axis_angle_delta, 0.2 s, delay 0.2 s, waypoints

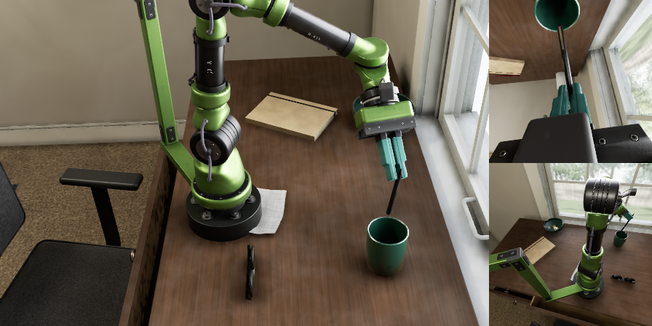R 208 -313 243, -22 -69 -69, 95 -30 0, 8. Camera -398 -963 950, 34 71 -61, 88 -47 -7

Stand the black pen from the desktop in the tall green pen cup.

position: -0.2 -0.8 -1.3; rotation: -0.95 0.24 0.20 2.6; gripper: 0.0
